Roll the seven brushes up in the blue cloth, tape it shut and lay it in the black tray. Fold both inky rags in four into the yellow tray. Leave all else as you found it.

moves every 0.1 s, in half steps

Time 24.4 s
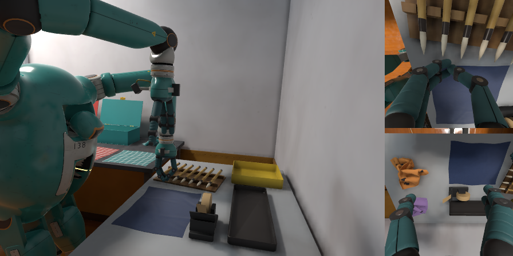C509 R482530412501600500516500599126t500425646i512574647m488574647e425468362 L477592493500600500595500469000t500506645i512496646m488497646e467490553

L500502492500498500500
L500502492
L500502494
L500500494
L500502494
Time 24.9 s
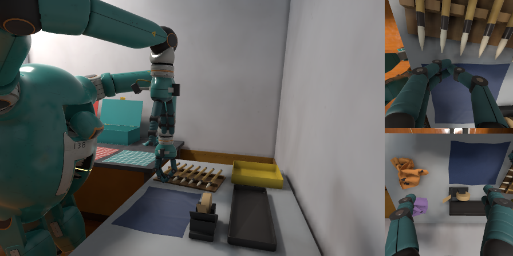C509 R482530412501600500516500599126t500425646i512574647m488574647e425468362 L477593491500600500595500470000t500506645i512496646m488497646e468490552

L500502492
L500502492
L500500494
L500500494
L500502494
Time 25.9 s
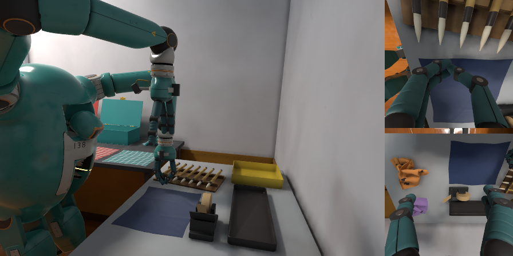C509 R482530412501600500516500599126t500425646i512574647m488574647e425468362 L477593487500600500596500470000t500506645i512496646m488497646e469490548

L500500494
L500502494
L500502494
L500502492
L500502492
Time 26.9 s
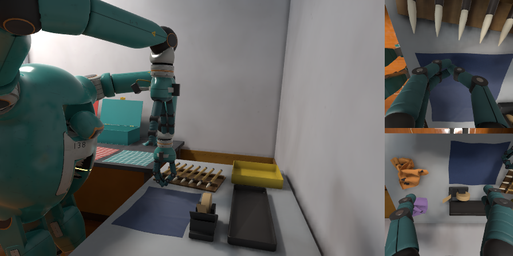C509 R482530412501600500516500599126t500425646i512574647m488574647e425468362 L477594484500600500596500470000t500506645i512496646m488497646e470491545

L500502492
L500500492
L500502494
L500502494
L500502494
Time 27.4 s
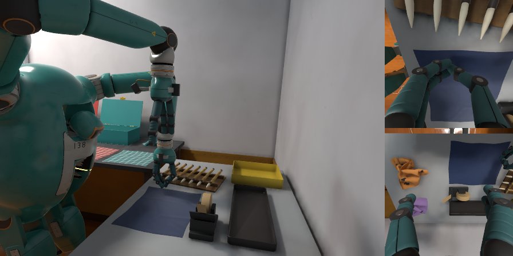C509 R482530412501600500516500599126t500425646i512574647m488574647e425468362 L477594482500600500596500471000t500506645i512496646m488497646e470492543

L500500494
L500500492
L500502492
L500502492
L500500494
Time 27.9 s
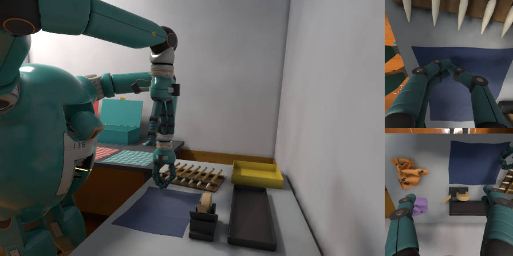C509 R482530412501600500516500599126t500425646i512574647m488574647e425468362 L476595480500600500596500471000t500506645i512496646m488497646e471493541

L500500494
L500502494500498500500
L500502492
L500502492
L500500494
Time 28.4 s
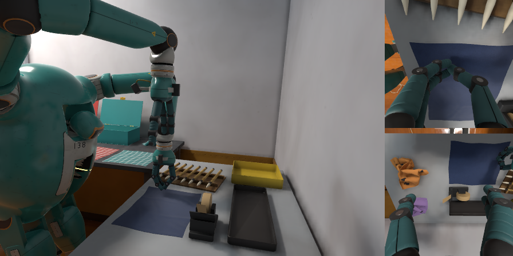C509 R482530412501600500516500599126t500425646i512574647m488574647e425468362 L476595478500600500596500472000t500506645i512496646m488497646e471493540

L500500494
L500502494
L500502494
L500502494
L500500492
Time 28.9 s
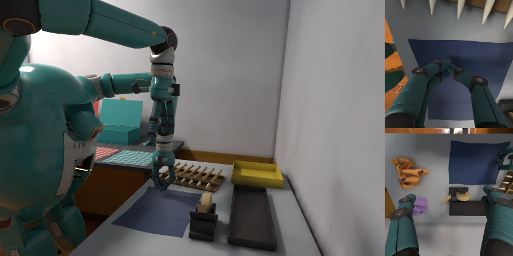C509 R482530412501600500516500599126t500425646i512574647m488574647e425468362 L476595477500600500596500472000t500506645i512496646m488497646e471494538

L500502492
L500502492
L500502494
L500500494500498500500
L500500494
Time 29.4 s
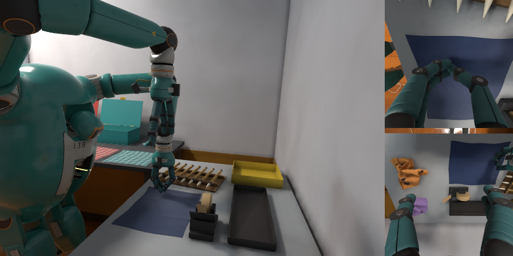C509 R482530412501600500516500599126t500425646i512574647m488574647e425468362 L476596475500600500596500472000t500506645i512496646m488497646e472494536

L500502492
L500502492
L500502494
L500500494
L500500496
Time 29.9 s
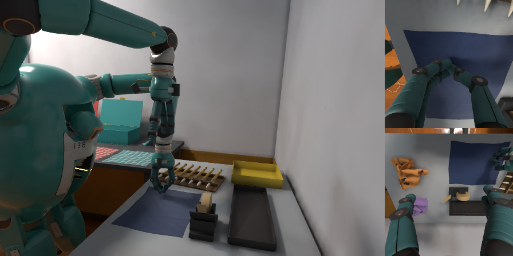C509 R482530412501600500516500599126t500425646i512574647m488574647e425468362 L476596473500600500596500473000t500506645i512496646m488497646e472495535

hold
hold
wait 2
L500500496
L500502494
L500502494
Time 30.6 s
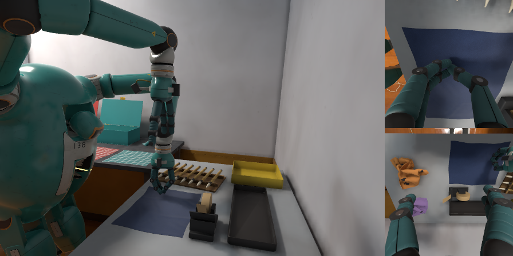C509 R482530412501600500516500599126t500425646i512574647m488574647e425468362 L476596472500600500596500473000t500506645i512496646m488497646e472495534

L500502494
L500500492
L500500492
L500502492500498500500
L500502494
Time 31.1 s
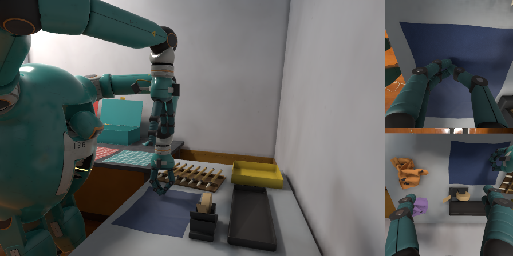C509 R482530412501600500516500599126t500425646i512574647m488574647e425468362 L476597470500600500596500474000t500506645i512496646m488497646e472496532

L500502494
L500500494
L500502494
L500502494
L500502492
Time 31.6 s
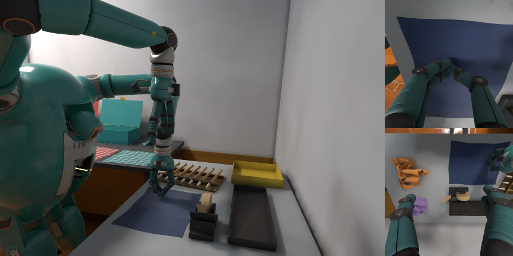C509 R482530412501600500516500599126t500425646i512574647m488574647e425468362 L476597468500600500596500474000t500506645i512496646m488497646e472496531

L500500492
L500500494
L500502494
L500502494
L500502494
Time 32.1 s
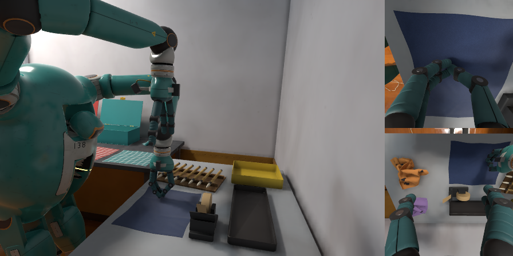C509 R482530412501600500516500599126t500425646i512574647m488574647e425468362 L476597466500600500596500474000t500506645i512496646m488497646e473497529

L500500494
L500502492500498500500
L500502492
L500502494
L500500494
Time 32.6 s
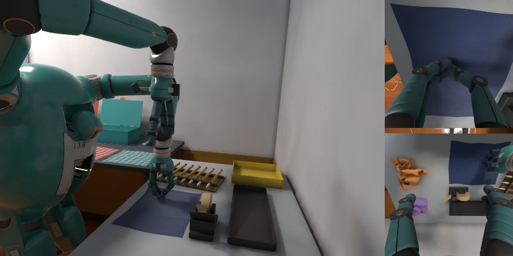C509 R482530412501600500516500599126t500425646i512574647m488574647e425468362 L476598465500600500597500474000t500506645i512496646m488497646e473498527

L500500494
L500502492
L500502492
L500502494
L500500494
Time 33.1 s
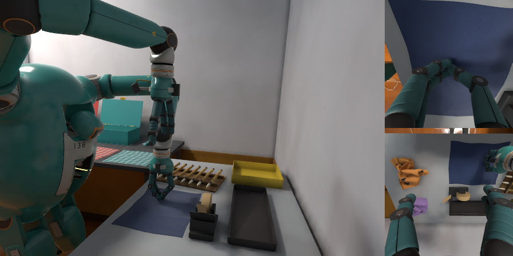C509 R482530412501600500516500599126t500425646i512574647m488574647e425468362 L476598463500600500597500475000t500506645i512496646m488497646e473498526

L500500492e500496492
L500502492e500496490
L500502494
L500502494500498500500
L500500494
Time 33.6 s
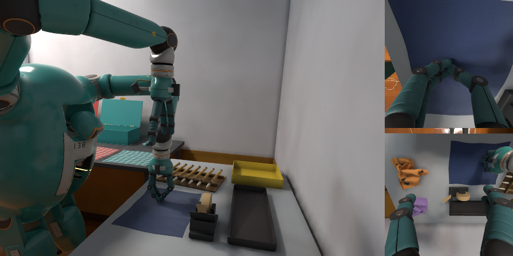C509 R482530412501600500516500599126t500425646i512574647m488574647e425468362 L475598461500600500597500475000t500506645i512496646m488497646e473498524

L500500494
L500502492
L500502492
L500502494
L500500494
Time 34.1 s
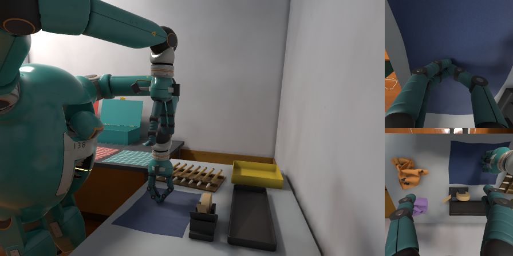C509 R482530412501600500516500599126t500425646i512574647m488574647e425468362 L475599459500600500597500475000t500506645i512496646m488497646e473499522

L500502494
L500502494
L500502492
L500500492
L500500492
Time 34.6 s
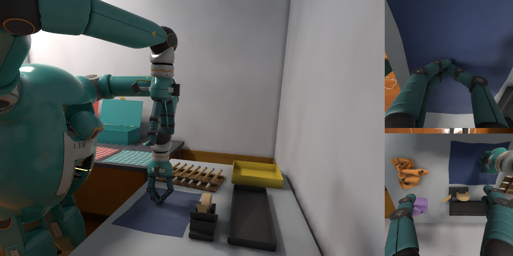C509 R482530412501600500516500599126t500425646i512574647m488574647e425468362 L475599457500600500597500475000t500506645i512496646m488497646e472499520

L500500494500498500500
L500502494
L500502494
L500502492
L500502492t500496498i500504498m500504498
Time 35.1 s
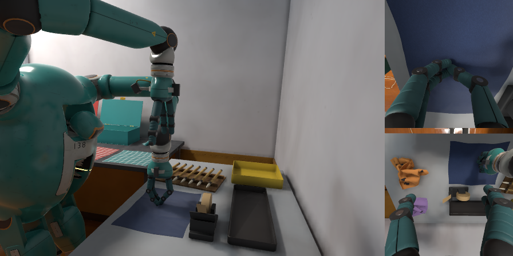C509 R482530412501600500516500599126t500425646i512574647m488574647e425468362 L475599455500600500597500476000t500506645i512497646m488497646e472500519

L500502494t500492496i500507497m500507497
L500500500t500491495i500508496m500508496
Li500507497
Lm500507497
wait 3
L500494500m500506497
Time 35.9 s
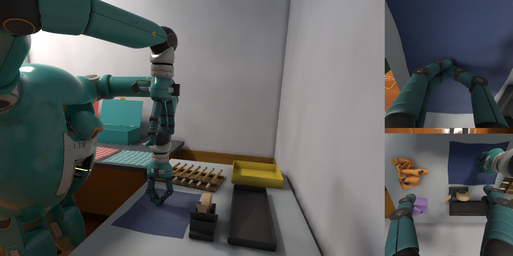C509 R482530412501600500516500599126t500425646i512574647m488574647e425468362 L475599455500600500597500476000t500504644i512498646m488498646e472500518

L500488500t500494498i500504498m500504498
L500482498t500499500i500501500m500500499
L500478498498500500500
L500478498t500500499i500501500m500500499
L500484498t500499499i500501499m500501500
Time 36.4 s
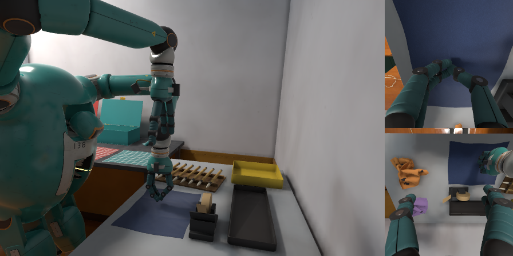C509 R482529412501600500516500599126t500425646i512574647m488574647e425468362 L475595455500600499597500476000t500505645i512497646m488497646e472497520

hold
Lt500498500m500502500
L500500500
hold
L500498502m500501499
L502494510t500502500i500497500m500497500
L505486524t500510501i500490501m500489501
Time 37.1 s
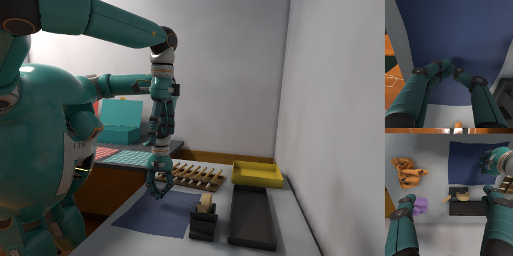C509 R482530412501600500516500599126t500425646i512574647m488574647e425468362 L475593455500600499597500476000t500506645i512496646m488496646e472496521

L506476544t500514501i500485501m500485501
L509468562t500513500i500487500m500487500
L509468574i500491500
L508474580502502500500t500503500i500496500m500496500
L504484584502504500500
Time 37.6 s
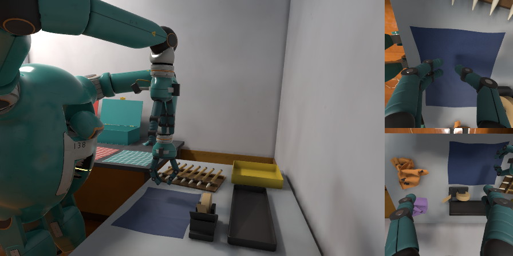C509 R482530412501600500516500599126t500425646i512574647m488574647e425468362 L478586472500600499597500476022t500520645i512481646m488482646e471489537

L502490588500506500500e481480577
L502496590500506500500e477482577
L502496590500506500500
L502496590502506500500
L502498590502506500500
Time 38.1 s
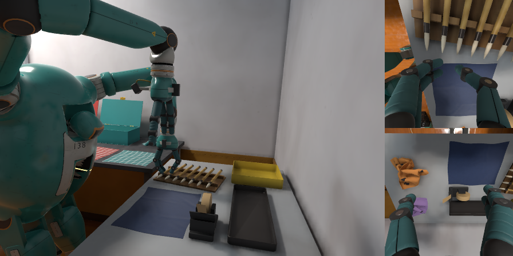C509 R482530412501600500516500599126t500425646i512574647m488574647e425468362 L478584496500600499596499470022t500520646i512481647m488481647e464485559

L500498590502506502500
L500496592500506502500
L500496590500506500500e451490566
L502498590502506500500
L501502578502506500500
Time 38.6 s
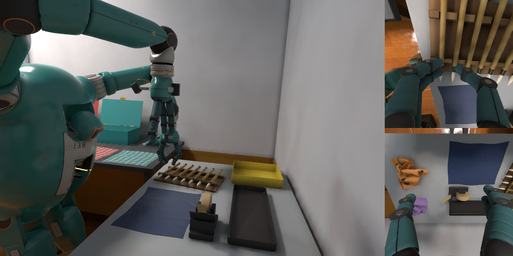C509 R482529412501600500516500599126t500425646i512574647m488574647e425468362 L479583520500600499594500465022t500520646i512481647m488481647e452484578

L501510568502504500500
L502518546500504500500
L501524524
L498522510
L500516502
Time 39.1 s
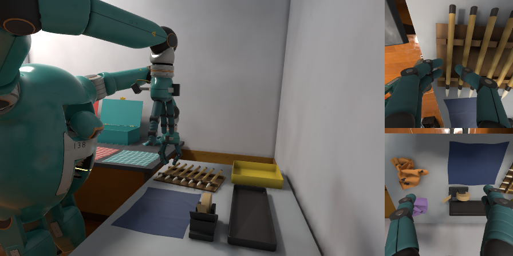C509 R482530412501600500516500599126t500425646i512574647m488574647e425468362 L479588531500600499593500462022t500520646i512481647m488481647e447486584

hold
hold
hold
L500504498
L500510498
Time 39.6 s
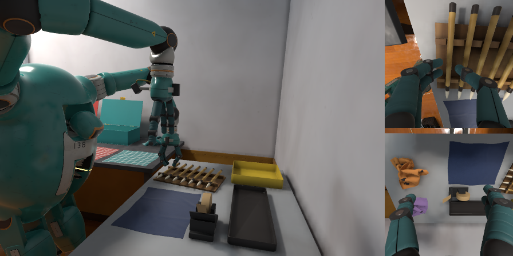C509 R482529412501600500516500599126t500425646i512574647m488574647e425468362 L479589531500600499593500462022t500520646i512481647m488481647e447487584

L500516500
L500520502
L500524500
L500524500
L500518500
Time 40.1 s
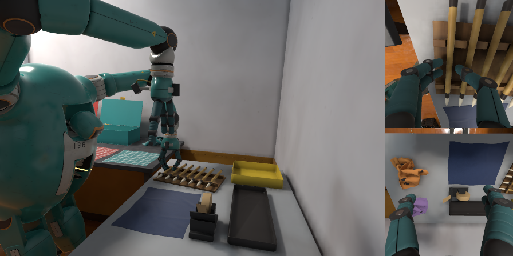C509 R482530412501600500516500599126t500425646i512574647m488574647e425468362 L479595531500600499593500462022t500520646i512481647m488481647e449489583

L500510500e506500494
L502504500
hold
hold
Lt500496500i500504500m500505500
Lt500495500i500505500
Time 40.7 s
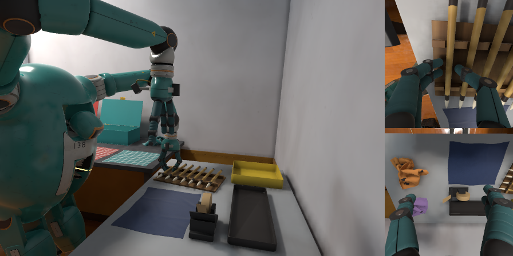C509 R482530412501600500516500599126t500425646i512574647m488574647e425468362 L479596531500600499593500462021t500519646i512481647m488482647e450490582

Lt500495500i500505500m500506500
Lt500495500i500505500m500506500
Lt500495500i500505500m500505500
Lt500497500i500505500m500506500
Lt500498499i500501499m500502499
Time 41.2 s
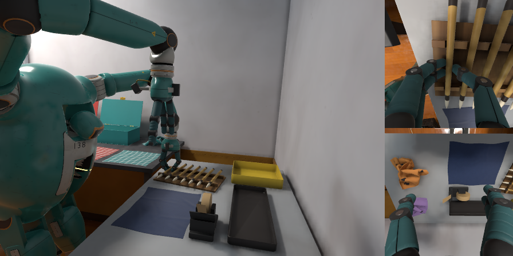C509 R482530412501600500516500599126t500425646i512574647m488574647e425468362 L479596531500600499593500462008t500514646i512488647m488488647e450490582

Lt500495498i500503499m500504498
Lt500491496i500505498m500506497
Lt500491496i500506498m500507497
Lt500491496i500507497m500507497
hold
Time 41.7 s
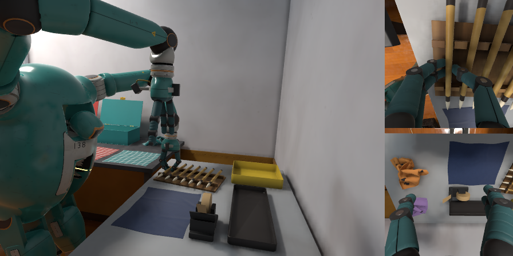C509 R482530412501600500516500599126t500425646i512574647m488574647e425468362 L479596531500600499593500462006t500512645i512488647m488489647e450490582

hold
L500494500
L498488500
L500478500
L500470498
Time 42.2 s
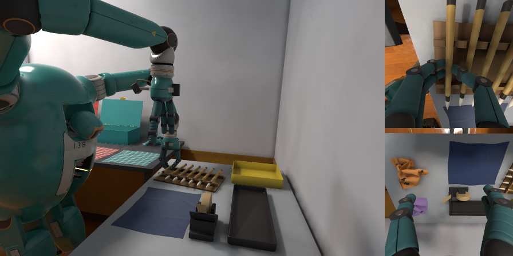C509 R482530412501600500516500599126t500425646i512574647m488574647e425468362 L479593531500600499593500462006t500512645i512489646m488489647e449488583

L499470488
L499474472500498500500
L498484448
L497494430500496500500e540496452
L496500416500494500500
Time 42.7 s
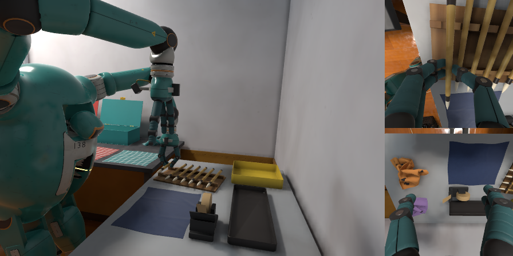C509 R482530412501600500516500599126t500425646i512574647m488574647e425468362 L478588521500600500593500464006t500512645i512489646m488489647e453486577

L498502410500494500500
L496502406
L496502406498496500500
L496504408498494500500e539506422
L496504408500494500500
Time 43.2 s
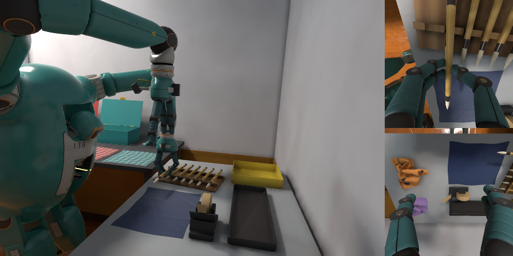C509 R482530412501600500516500599126t500425646i512574647m488574647e425468362 L477589496500600500595500469006t500512645i512489646m488489647e465488558

L496502408500496500500
L496502408498496500500
L496504408498494500500
L496502408
L496502408500496500500e510512415
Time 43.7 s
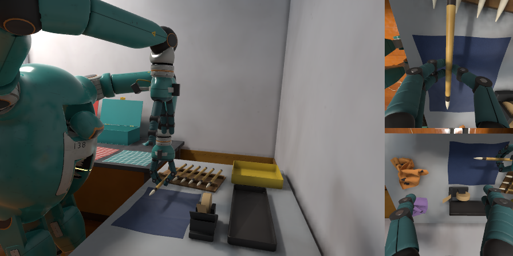C509 R482530412501600500516500599126t500425646i512574647m488574647e425468362 L476589471500600500596500473006t500512645i512489646m488489647e472492536

L498504412500494500500e504510418
L497508426
L498514444498496500500
L499522468
L499526484
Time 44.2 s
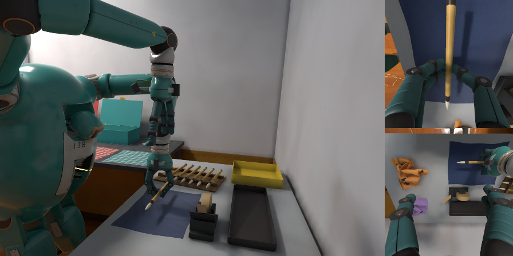C509 R482530412501600500516500599126t500425646i512574647m488574647e425468362 L475593454500600500597500477006t500512645i512489646m488489647e472497520

L500528496
L500526500
L500518500
L500512500
L500506500
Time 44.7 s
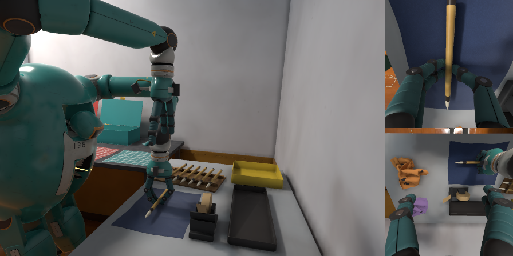C509 R482530412501600500516500599126t500425646i512574647m488574647e425468362 L475598453500600499597500476006t500512645i512489646m488489647e472501518

hold
hold
Lt500494498i500505498m500505498
Lt500498499i500502499m500502499
Lt500501500i500499500m500499500
Lt500502500i500498500m500498500
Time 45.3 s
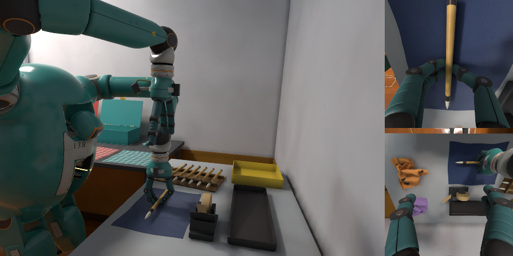C509 R482530412501600500516500599126t500425646i512574647m488574647e425468362 L475599453500600499597500476008t500513645i512488646m488488647e472501518

Lt500503500i500497500m500497500
Lt500504500i500496500m500496500
Lt500506500i500494500m500494500
hold
Lm500496500
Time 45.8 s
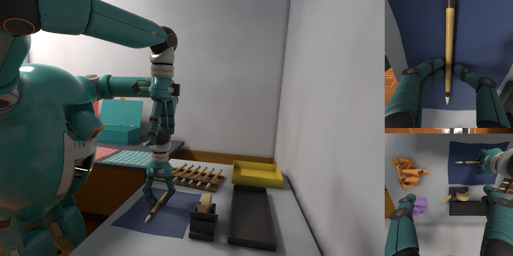C509 R482530412501600500516500599126t500425646i512574647m488574647e425468362 L475599453500600499597500476020t500520646i512482646m488482647e472501518

hold
hold
hold
L500494500
L500486500
L500476502
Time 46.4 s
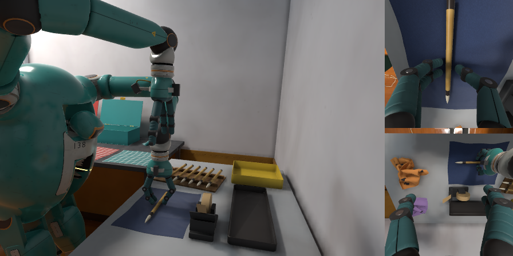C509 R482530412501600500516500599126t500425646i512574647m488574647e425468362 L475597453500600499597500476023t500521646i512481646m488480647e472500518

L500470506
L503470520502502500500
L506474538
L509482560500504500500
L513488575
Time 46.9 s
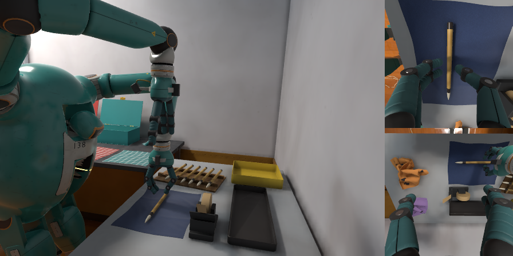C509 R482530412501600500516500599126t500425646i512574647m488574647e425468362 L476590461500600500597500475023t500521646i512481646m488480647e472494527

L514492585500504500500
L514494587500506500500e489480577
L514494589500506500500
L514494589502506500500
L514494587
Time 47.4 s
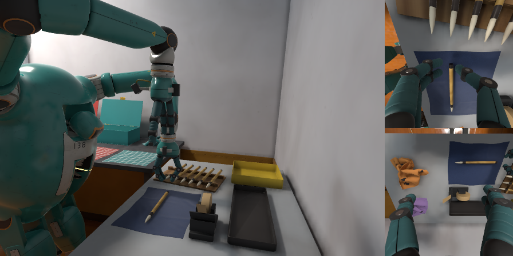C509 R482530412501600500516500599126t500425646i512574647m488574647e425468362 L480588485500600499595500470023t500521646i512481646m488480647e469490548

L514494587502504500500
L514494589500506500500
L514494589500506500500e465488570
L514494589502504500500e463486564
L514492587502504500500e461490562
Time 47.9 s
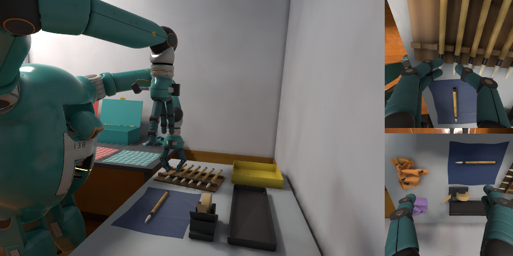C509 R482529412501600500516500599126t500425646i512574647m488574647e425468362 L484586508500600499594499466023t500521646i512481646m488480647e460487568

L512494586500504502500e461494558
L512498580500506500500
L511506562
L508514544502502500500
L505516522
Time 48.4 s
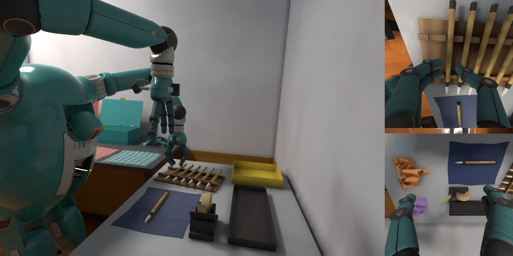C509 R482529412501600500516500599126t500425646i512574647m488574647e425468362 L487587527500600499593500462023t500521646i512481646m488480647e452487579

L502512508
L500508500
hold
hold
hold
L500502500
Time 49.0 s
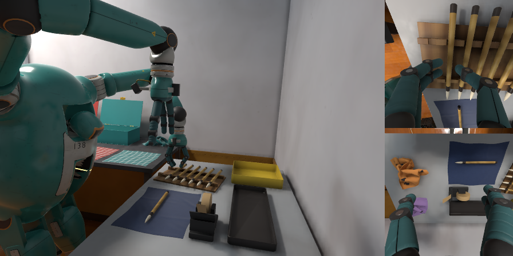C509 R482530412501600500516500599126t500425646i512574647m488574647e425468362 L487589528500600500593500463023t500521646i512481646m488480647e452488579

L500508500
L500516500
L502520500
L502522500
L500522500
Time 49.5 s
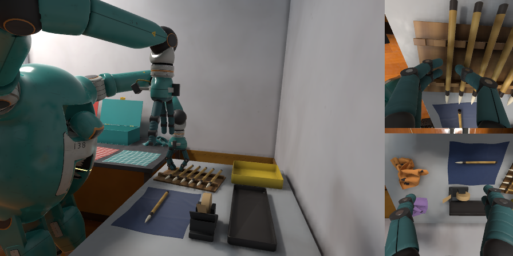C509 R482530412501600500516500599126t500425646i512574647m488574647e425468362 L487593528500600500593500463023t500521646i512481646m488480647e453490578

L500518500
L500512500
hold
hold
hold
Lt500495500i500505500m500505500
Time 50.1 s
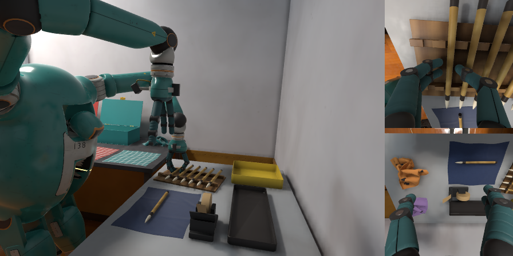C509 R482530412501600500516500599126t500425646i512574647m488574647e425468362 L487596528500600500593500463023t500521646i512481646m488480647e454492578

hold
Lt500495500m500505500
Lt500495500i500505500m500506500
Lt500495500i500505500m500506500
Lt500495500i500505500m500506500
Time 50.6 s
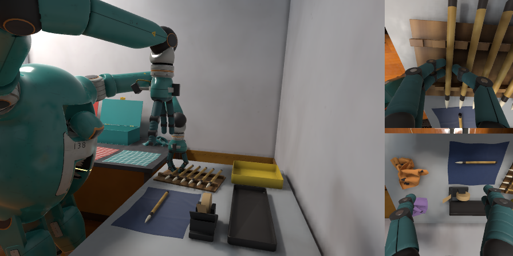C509 R482530412501600500516500599126t500425646i512574647m488574647e425468362 L487596528500600500593500463010t500514646i512487647m488487647e454492578

Lt500498499i500501499m500502499
Lt500495498i500503499m500504498
Lt500492496i500505498m500506497
Lt500491496i500506498m500507497
Lt500490496i500507497m500507497
